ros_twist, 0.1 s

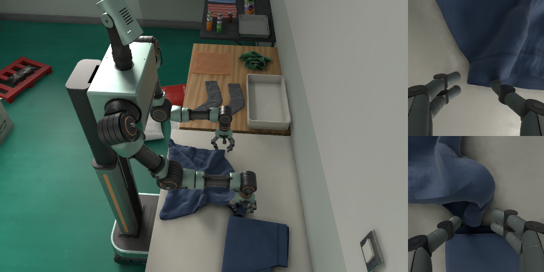R 534 -186 47, 0 4 -100, 100 0 0, 44, tips 0 -31 145, 12 30 146, -12 30 146. L 435 174 45, 0 -7 -100, -100 0 0, 46, tips 0 32 145, 12 -31 147, -12 -31 147. Base. Camera 392 -906 1336, -4 67 -74, 100 7 1

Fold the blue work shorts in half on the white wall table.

right_twist: {linear: {x: 0.001, y: -0.001, z: -0.006}, angular: {x: 0.00, y: 0.00, z: 0.00}}
right_gripper: {position: 0.044}
right_thumb: {thumb_x: 0.000, thumb_y: 0.000, thumb_z: 0.000}
right_index: {index_x: 0.000, index_y: 0.000, index_z: 0.000}
right_middle: {middle_x: 0.000, middle_y: 0.000, middle_z: 0.000}
left_twist: {linear: {x: 0.002, y: 0.001, z: -0.008}, angular: {x: 0.00, y: 0.00, z: 0.00}}
left_gripper: {position: 0.046}
left_thumb: {thumb_x: 0.000, thumb_y: 0.000, thumb_z: 0.000}
left_index: {index_x: 0.000, index_y: 0.000, index_z: 0.000}
left_middle: {middle_x: 0.000, middle_y: 0.000, middle_z: 0.000}
cmd_vel: {linear: {x: 0.000, y: 0.000}, angular: {z: 0.00}}
